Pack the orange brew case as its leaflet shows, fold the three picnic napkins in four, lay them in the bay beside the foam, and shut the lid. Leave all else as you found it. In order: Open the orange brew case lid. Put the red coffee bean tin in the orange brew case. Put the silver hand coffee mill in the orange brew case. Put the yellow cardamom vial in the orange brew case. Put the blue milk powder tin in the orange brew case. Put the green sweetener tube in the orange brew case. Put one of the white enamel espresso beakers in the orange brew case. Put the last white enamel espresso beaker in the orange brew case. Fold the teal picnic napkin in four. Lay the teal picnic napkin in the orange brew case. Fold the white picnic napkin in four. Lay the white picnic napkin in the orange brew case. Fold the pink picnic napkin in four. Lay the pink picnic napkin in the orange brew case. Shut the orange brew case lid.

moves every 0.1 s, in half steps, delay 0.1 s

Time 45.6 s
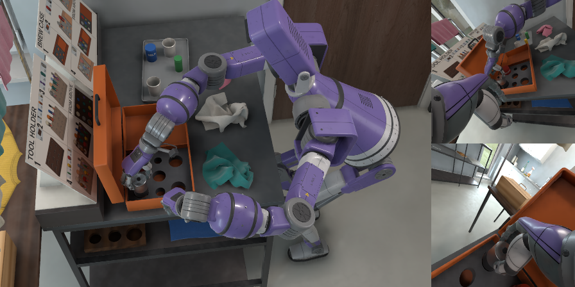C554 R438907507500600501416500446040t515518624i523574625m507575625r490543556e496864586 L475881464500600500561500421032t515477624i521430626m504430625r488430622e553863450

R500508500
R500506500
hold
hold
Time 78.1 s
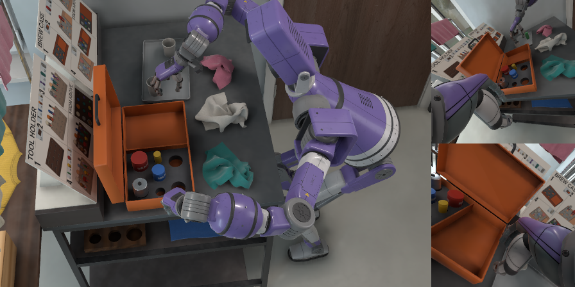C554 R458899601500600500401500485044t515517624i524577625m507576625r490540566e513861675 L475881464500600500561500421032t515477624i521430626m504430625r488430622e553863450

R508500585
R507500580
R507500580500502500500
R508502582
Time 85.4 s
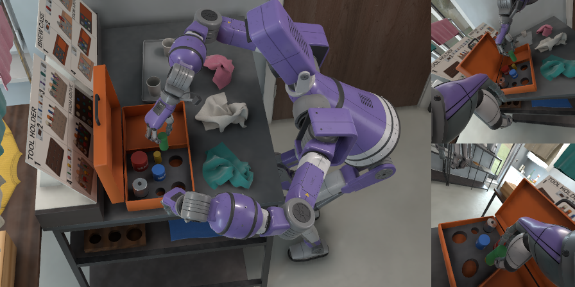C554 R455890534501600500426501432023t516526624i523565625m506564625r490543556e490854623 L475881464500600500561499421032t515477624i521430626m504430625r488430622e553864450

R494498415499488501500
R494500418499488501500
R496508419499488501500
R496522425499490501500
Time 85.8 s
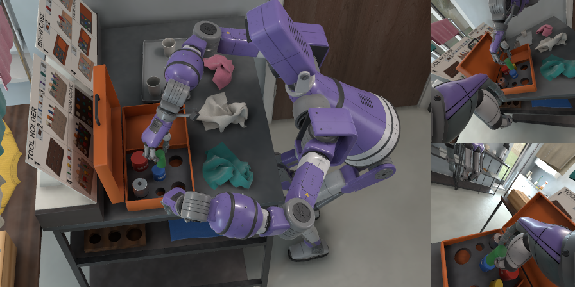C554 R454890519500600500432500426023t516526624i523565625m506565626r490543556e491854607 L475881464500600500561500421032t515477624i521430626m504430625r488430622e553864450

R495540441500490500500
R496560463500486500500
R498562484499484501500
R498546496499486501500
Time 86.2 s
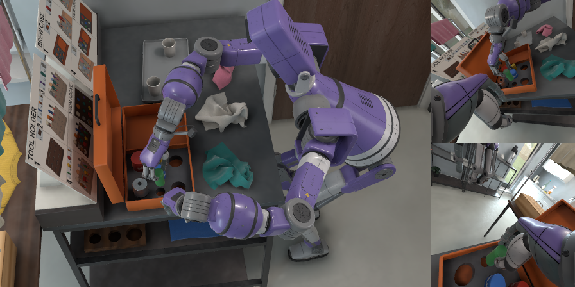C554 R454900508501600500439501421023t516526624i523565625m506565626r490543556e491861598 L475881464500600500561500421032t515477624i521430626m504430625r488430622e553864450

R500526500499492501500
hold
hold
R500500500
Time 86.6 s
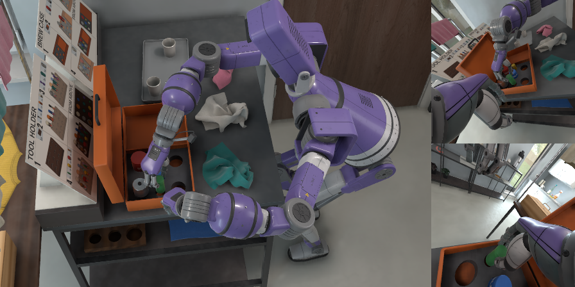C554 R454905508500600500443500418023t516526624i523565625m506565626r490543556e491863599 L475881464500600500561500421032t515477624i521430626m504430625r488430622e553864450

hold
R500504500
R497512500500500497500t499514496
R496516499
R499514499
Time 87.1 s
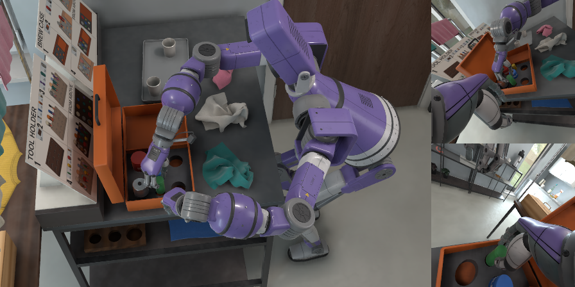C554 R453907508501600500443500418023t515526624i523565625m506565626r490543556e491864599 L475881464500600500561500421032t515477624i521430626m504430625r488430622e553864450

R500510500
R500510500
R500508500
hold
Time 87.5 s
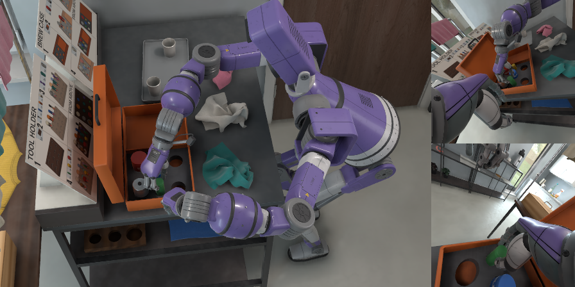C554 R453909508501600500443500418023t515526624i523565625m506565626r490543556e491866599 L475881464500600500561500421032t515477624i521430626m504430625r488430622e553864450

R500502500
hold
hold
R500506500
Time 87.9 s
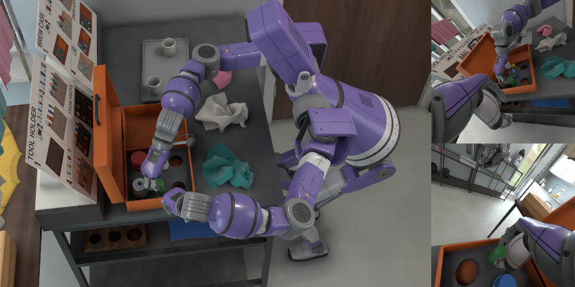C554 R453909508501600500443500418023t515526624i523565625m506565626r490543556e491866599 L475881464500600500561500421032t515477624i521430626m504430625r488430622e553864450

R500514500
R500518500
R500518500
R500516500
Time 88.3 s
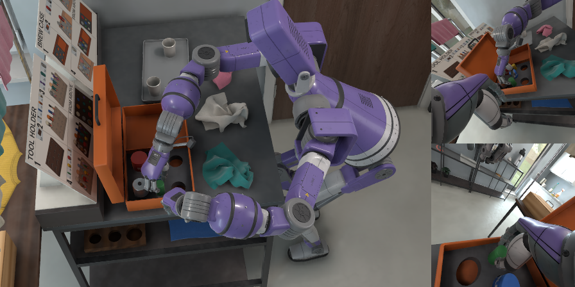C554 R453912508501600500443500418023t515526624i523565625m506565626r490543556e491867599 L475881464500600500561500421032t515477624i521430626m504430625r488430622e553864450

R500514500
hold
hold
Rt500507498i500497499m500496498
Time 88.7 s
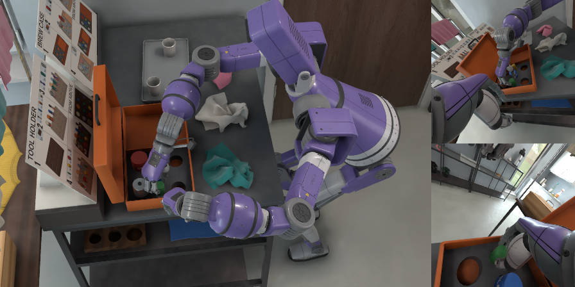C554 R453914508501600499443500418024t515525624i524565625m506565625r490543556e490868599 L475881464500600500561500421032t515477624i521430626m504430625r488430622e553864450

Rt500501500i500501500m500500501
Rt500499500m500501500
Rt500499500i500502500m500502500
Rt500498500i500502500m500502500
Rt500498500i500503500m500503500
Rt500496500i500505500m500506500r500498504
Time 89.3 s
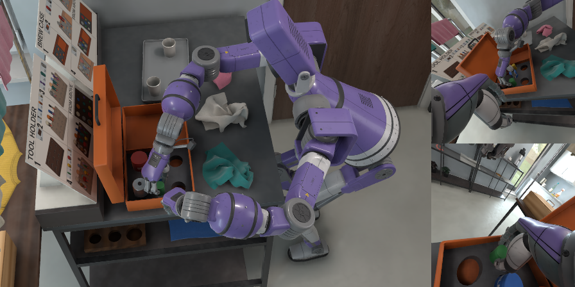C554 R453914508501600500443500418029t515523624i523567625m506567626r490543556e490868599 L475881464500600500561500421032t515477624i521430626m504430625r488430622e553864450

Rt500497500r500497506
Rt500499500i500503500r500497507
Rr500499506
Rr500500504
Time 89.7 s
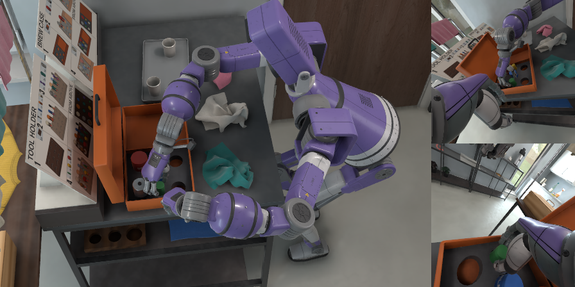C554 R453914508501600500443500418036t515521624i523572625m506572626r490540562e490868599 L475881464500600500561500421032t515477624i521430626m504430625r488430622e553864450

hold
Rr500500501
Rr500500501
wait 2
R500482500
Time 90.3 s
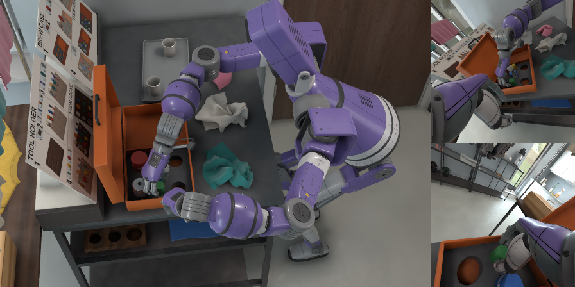C554 R453914508501600500443500418036t515521624i523572625m506572626r490540566e490868599 L475881464500600500561500421032t515477624i521430626m504430625r488430622e553864450

R501460501
R502440504501508501500
R503436511501514501500t500498500i500503500m500503500
R501446528500514503500t500492500i500509500m500508500
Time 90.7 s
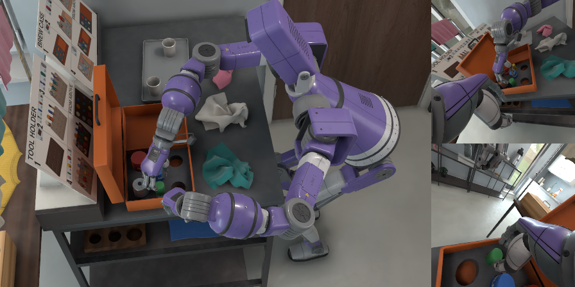C554 R454904509500600500439500421037t515521624i523573625m506573626r490540566e491862599 L475881464500600500561500421032t515477624i521430626m504430625r488430622e553864450

R497466550500512500500t500487500i500514500m500513500
R494474562500512500500t500488500m500511500
R495476564500510500500i500507500
R495486567500510500500
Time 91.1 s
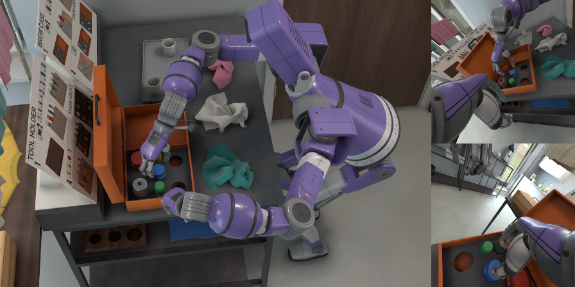C554 R453897520499600500433499426063t515508624i524586625m506586626r490540566e490858611 L475881464500600500561500421032t515477624i521430626m504430625r488430622e553864450

R494498574501510499500
R490502581501512499500m500501500
R490502581501512499500
R491502580501512499500
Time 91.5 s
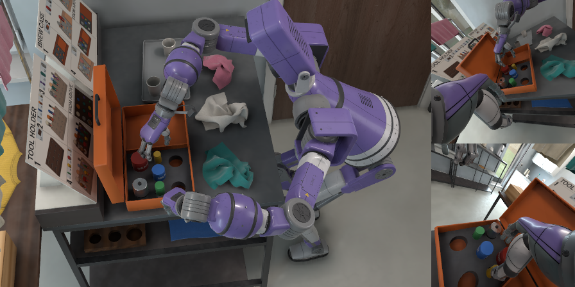C554 R451897536500600500427500432065t515507624i524587625m506587626r490540566e489858625 L475881464500600500561500421032t515477624i521430626m504430625r488430622e553864450

R490502578500512500500
R490502578500512500500
R490504578501512499500e516496565
R490502581501512499500
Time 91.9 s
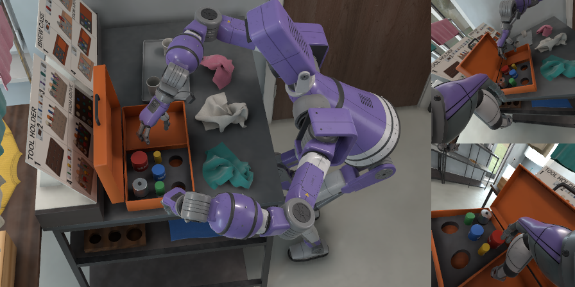C554 R449898553500600500421500438065t515507624i524587625m506587626r490540566e492858639 L475881464500600500561500421032t515477624i521430626m504430625r488430622e553864450

R491500580500510500500
R491504580500510500500
R490504578501512499500
R490502578501512499500
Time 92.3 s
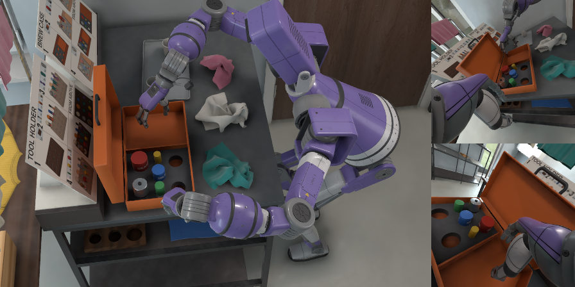C554 R447898569500600500417500445065t515507624i524587625m506587626r490540566e496859652 L475881464500600500561500421032t515477624i521430626m504430625r488430622e553863450

R491502577500512500500
R490502581500512500500
R490502581500512500500
R491502580501512499500
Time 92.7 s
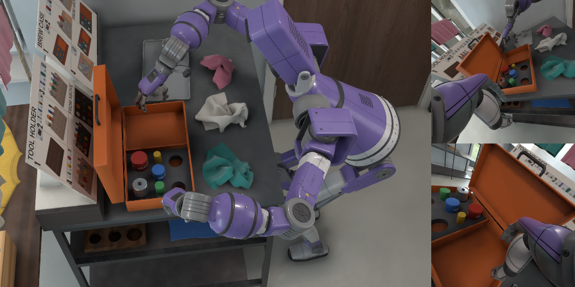C554 R445898585500600500412499452065t515507624i524587625m506587626r490540566e502861663 L475881464500600500561500421032t515477624i521430626m504430625r488430622e553863450

R491502580501512499500e534502546
R491502580500512500500e535500544
R490502578500512500500 Le501496501
R490502578500512500500
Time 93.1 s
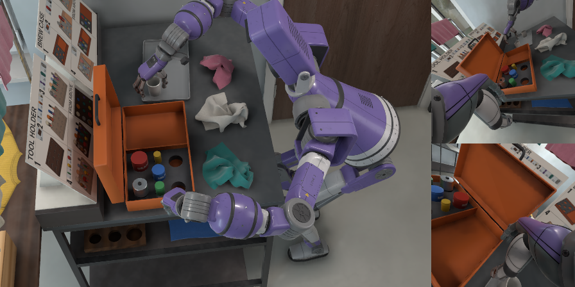C554 R443899604500600500408500461065t515507624i524587625m506587626r490540566e510862672 L475880464500600500561500421032t515477624i521430626m504430625r488430622e553864450

R490504578500512500500
R492518567501510499500
R493532551501508499500
R493540546500508500500
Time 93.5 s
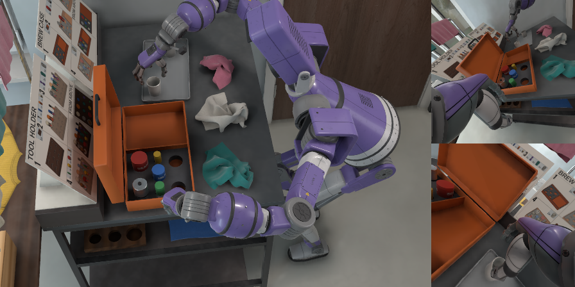C554 R441902616500600500406500467065t515507624i524587625m506587626r490540566e516864678 L475881464500600500561500421032t515477624i521430626m504430625r488430622e553863450

R497542541500506500500
R499548527500504500500
R499548510
R500540500
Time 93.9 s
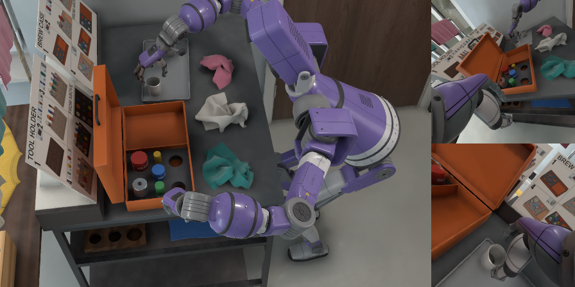C554 R441912621500600500405500470065t515507624i524587625m506587626r490540566e518868681 L475881464500600500561500421032t515477624i521430626m504430625r488430622e553863450

R500524500
R500512500
hold
hold
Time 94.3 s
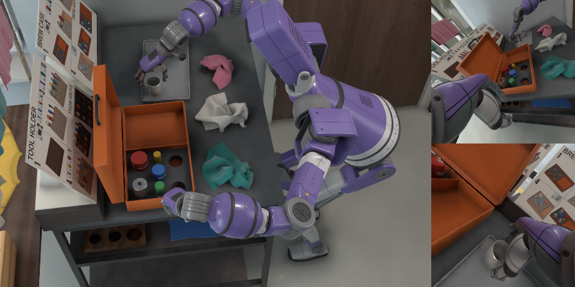C554 R441915621500600500405500470065t515507624i524587625m506587626r490540566e519869681 L475881464500600500561500421032t515477624i521430626m504430625r488430622e553863450

Rt500503500i500498500m500497500
Rt500505500i500495500m500495500
hold
Rt500505500i500495500m500495500
Rt500504500i500495500m500495500
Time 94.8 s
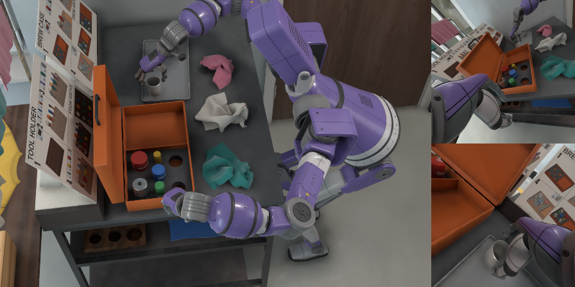C554 R441915621500600500405500470055t515512624i524582625m506582626r490540566e519869681 L475881464500600500561500421032t515477624i521430626m504430625r488430622e553863450

Rt500504500i500495500m500495500
Rt500504500i500495500m500494500
Rt500504500i500495500m500494500
Rt500499500i500499500m500499500
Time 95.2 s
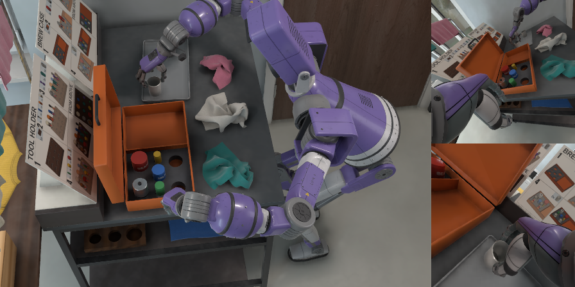C554 R441915621500600500405500470047t515514625i524576626m506576626r490540566e519869681 L475881464500600500561500421032t515477624i521430626m504430625r488430622e553863450

Rt500505500i500499500m500499499
Rt501510499i500497500m500497499r500500497
Rt501513498i500495499m500495498
Rr500500497
Rt501512498i499493499m500492498r500500497
hold
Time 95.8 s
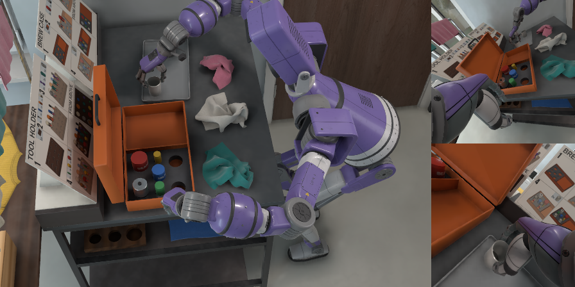C554 R441915621500600500405500470045t515516624i524576625m506576625r490540563e519869681 L475881464500600500561500421032t515477624i521430626m504430625r488430622e553863450

Rr500500497
Rm500493499r500501497
hold
Rr500501497
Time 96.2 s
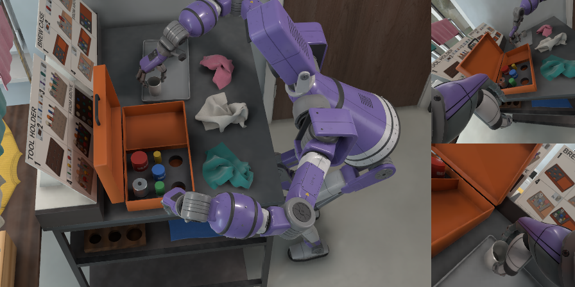C554 R441915621500600500405500470045t515516624i524576625m506576625r490541559e519869681 L475881464500600500561500421032t515477624i521430626m504430625r488430622e553863450

R500498500
R500486500
R500468500t500512498r500501499
R500444500
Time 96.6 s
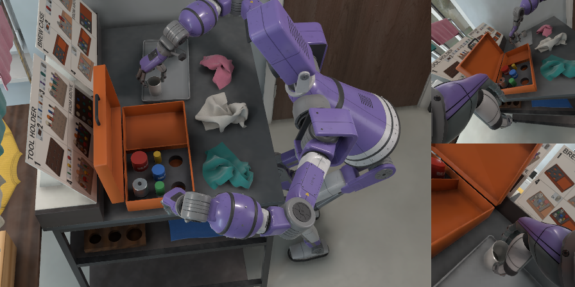C554 R441913621500600500405500470045t515516624i524576626m506576626r490542557e519869681 L475881464500600500561500421032t515477624i521430626m504430625r488430622e553863450

R500426497
R504424487500496500500e490468490
R508432474500494500500
R511448453500492500500
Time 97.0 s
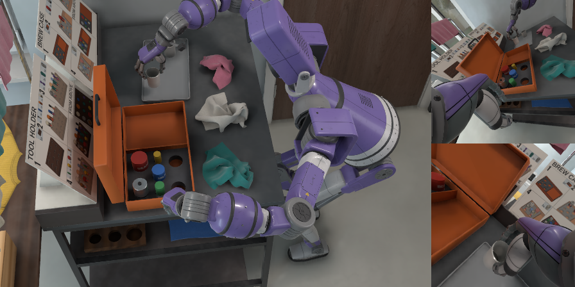C554 R441899620500600500405500468045t515516624i524576625m506576626r490543556e517863679 L475881464500600500561500421032t515477624i521430626m504430625r488430622e553863450

R516464433500492500500
R517484423500490500500
R520494420500488500500
R520500420500486500500
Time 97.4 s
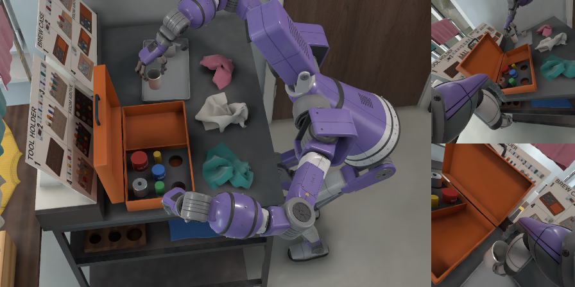C554 R444893606500600500407500462045t515516624i524576625m506576626r490543556e511860673 L475881464500600500561500421032t515477624i521430626m504430625r488430622e553863450

R519500422500486500500
R519500422500486500500e469486460
R520500420500486500500e470484459
R520500420500486500500
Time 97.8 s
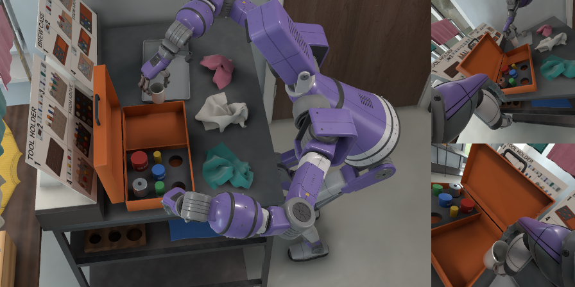C554 R448893590500600500412500453045t515516624i524576625m506576626r490543556e505858665 L475880464500600500561500421032t515477624i521430626m504430625r488430622e553863450

R520500420499486499500
R519498422497488500500
R520498420499488501500
R519500422500486500500
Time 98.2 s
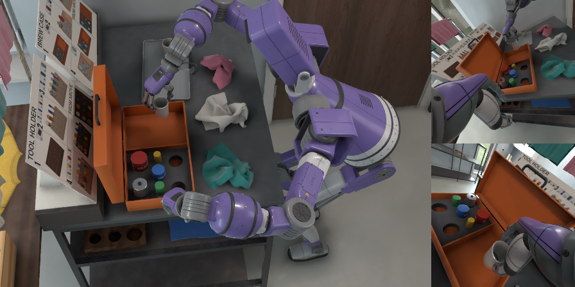C554 R453893573500600500416500445045t515516624i524576625m506576626r490543556e499857655 L475880464500600500561500421032t515477624i521430626m504430625r488430622e553863450

R519500422500486500500
R519500424500488500500e478488444
R521500421500488500500e480488440
R520500420500486500500e482488440
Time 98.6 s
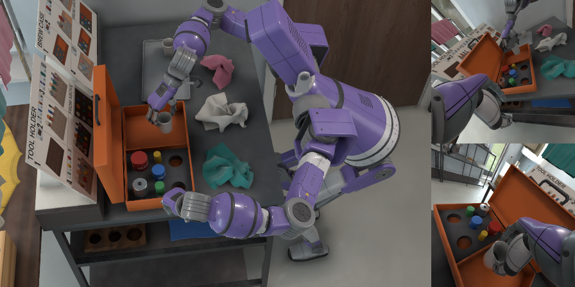C554 R457893557500600500422500437045t515516624i524576625m506576626r490543556e494855643 L475880464500600500561499421032t515477624i521430626m504430625r488430622e553863450

R519502422500486500500e484494438
R519498422499486501500
R520498420499486501500
R519498422499488501500
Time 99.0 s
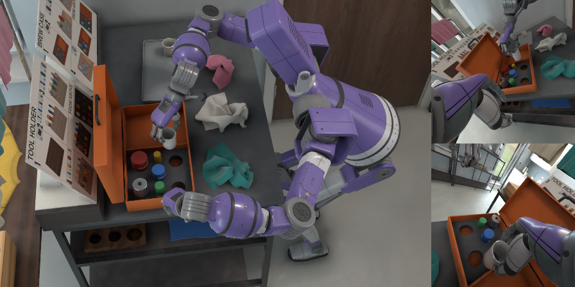C554 R461893541500600500429500430045t515516624i524576625m506576626r490543556e491854630 L475881464500600500561499421032t515477624i521430626m504430625r488430622e553863450

R519500422499488499500
R520500423499486499500
R520502420500486500500
R517514426499490501500
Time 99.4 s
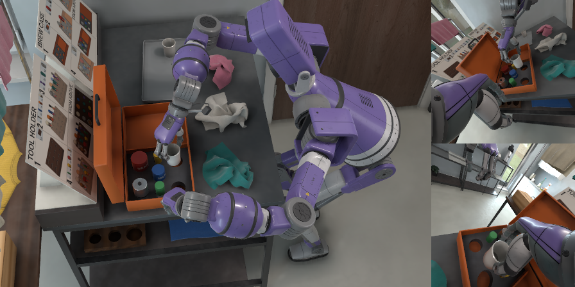C554 R465893524501600500436501423045t515516624i524576625m506576626r490543556e490854615 L475881464500600500561499421032t515477624i521430626m504430625r488430622e553863450

R516530433499492501500
R513548454499490501500
R506558476500486500500
R501552493500486500500
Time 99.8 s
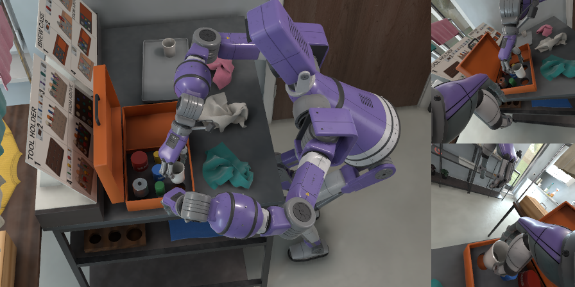C554 R468902512500600500443501418045t515516624i524576625m506576626r490543556e490859607 L475881464500600500561500421032t515477624i521430626m504430625r488430622e553863450

R500534497499492501500
R500516500499496501500
R500506500
hold
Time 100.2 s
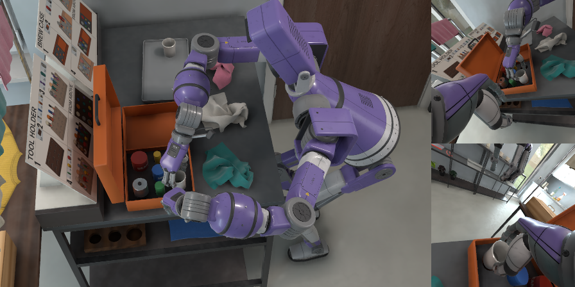C554 R468907512500600500446500416045t515516624i524576625m506576626r490543556e489862607 L475881464500600500561500421032t515477624i521430626m504430625r488430622e553863450

hold
R499504501501500501500
R499510501
R499512501501500501500
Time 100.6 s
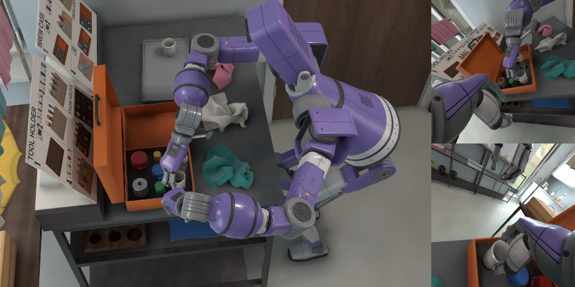C554 R468908512499600500446500416045t515516624i524576625m506576626r490543556e489862607 L475881464500600500561500421032t515477624i521430626m504430625r488430622e553863450

R500510500
R500510500
R500510500
R500506500
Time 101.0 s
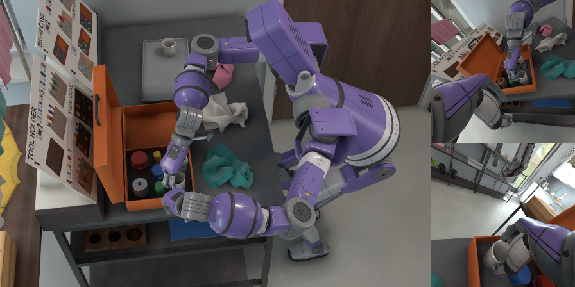C554 R468910512499600501446500416045t515516624i524576625m506576626r490543556e489863607 L475881464500600500561500421032t515477624i521430626m504430625r488430622e553863450

hold
hold
R500508500
R500514500
R500518500
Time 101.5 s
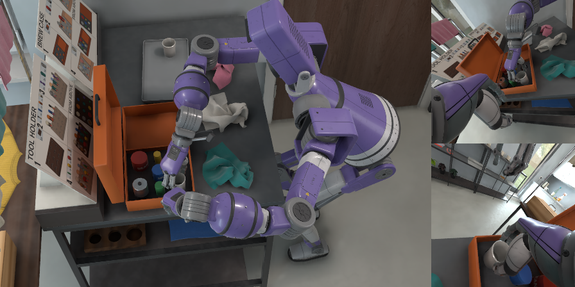C554 R468911512499600501446500416045t515516624i524576625m506576626r490543556e489864607 L475881464500600500561500421032t515477624i521430626m504430625r488430622e553863450

R500516500
R500516500
R500512500
R500508500
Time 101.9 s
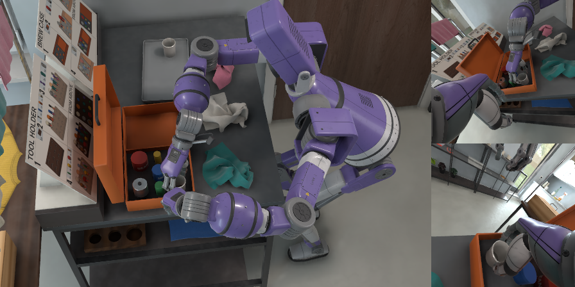C554 R468915512499600501446500416045t515516624i524576625m506576626r490543556e489866607 L475881464500600500561500421032t515477624i521430626m504430625r488430622e553863450

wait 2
Rt501506499i500497499m500497499
Rt501500500i500500501m500499500
Rt500499500i500501500m500501500
Rt500499500i500502500m500502500
Rt500498500i500502499m500502500
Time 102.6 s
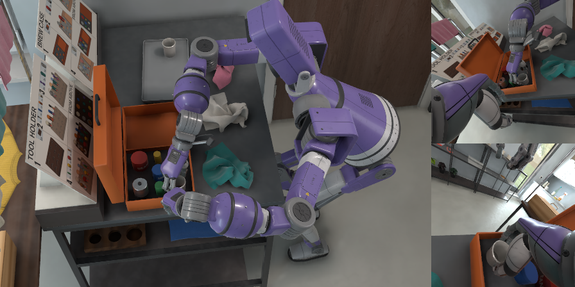C554 R468915512499600501446500416047t515514624i524577626m506577626r490543556e489866607 L475881464500600500561500421032t515477624i521430626m504430625r488430622e553863450

Rt500497500i500503500m500503500
Rt500494500i500507500m500507500r500499504
Rt500496500r500499505
Rr500499505
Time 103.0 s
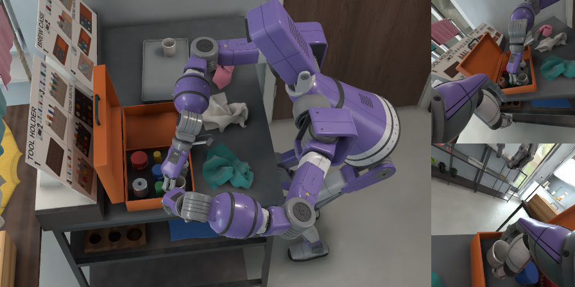C554 R468915512499600501446500416059t515509624i524584625m506584626r490542560e489866607 L475881464500600500561500421032t515477624i521430626m504430625r488430622e553863450

Rr500499505
Rr500499505
hold
hold
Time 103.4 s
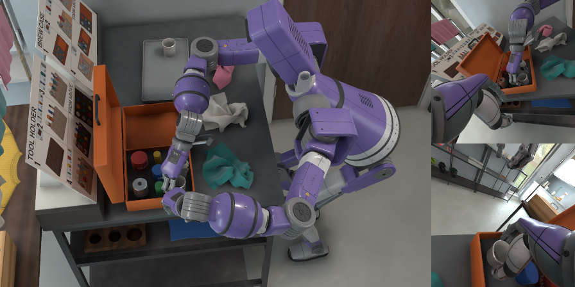C554 R468915512499600501446500416060t515509624i524584625m506585626r490540565e489866607 L475881464500600500561500421032t515477624i521430626m504430625r488430622e553863450

hold
R500480500
R500460500500502500500
R502440504499508499500
R500438511500514497500t500498501i500502500m500502500
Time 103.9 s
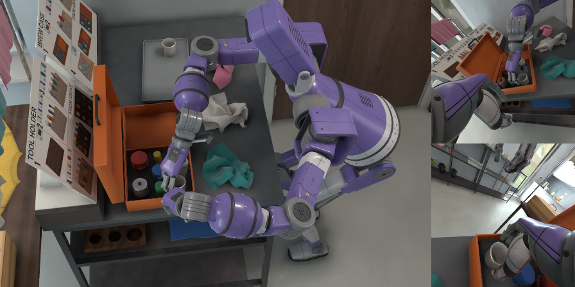C554 R468910512499600501445500416061t515509624i524584625m506585626r490541566e489863607 L475881464500600500561500421032t515477624i521430626m504430625r488430622e553863450

R498448528499514499500
R496464545500512500500t500498500i500502500m500502500
R495476555500510500500
R493478557501510499500
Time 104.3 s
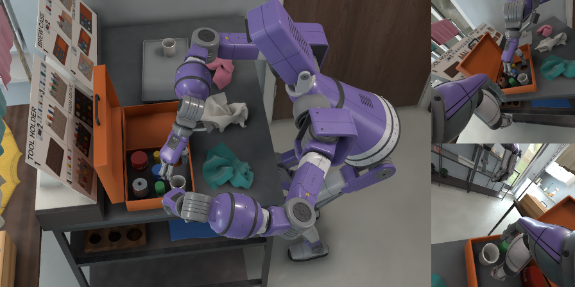C554 R467900519499600500438500422064t515507625i524586625m507586625r490541566e489858615 L475881464500600500561500421032t515477624i521430626m504430625r488430622e553863450

R494488565501512499500e502482557
R493496578500516500500
R491502582500518500500
R491500582500518500500
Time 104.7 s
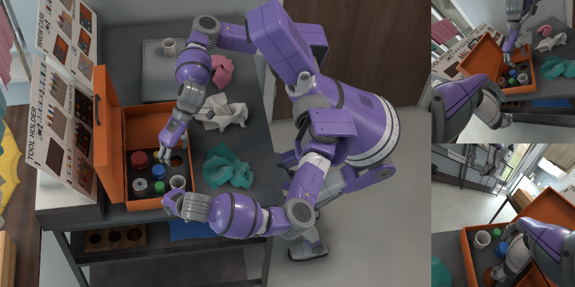C554 R466898533500600499430499428065t515506624i524587625m507587625r490541566e490855628 L475881464500600500561500421032t515477624i521430626m504430625r488430622e553863450

R493502584501518499500
R491502582501518499500
R491502582501518499500
R491502582501518499500
